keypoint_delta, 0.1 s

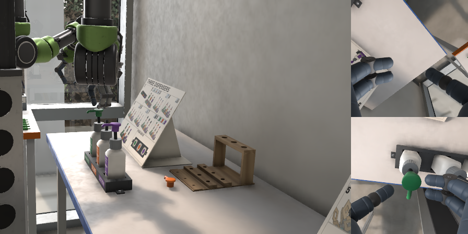R -252 263 1374, 0 100 0, 60 0 -80, 44, tips 0 -31 130, 12 30 131, -12 30 131. L -406 222 1617, 0 100 0, -90 0 43, 45, tips 0 32 130, 12 -31 131, -12 -31 131. Base. Camera 464, 1 20 98, 100 -5 0

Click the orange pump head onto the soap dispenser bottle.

R507495496499498507502500497t500500500i500501500m500500500 L500500500504500498496500502t500500500i500500499m500500499 B500500500
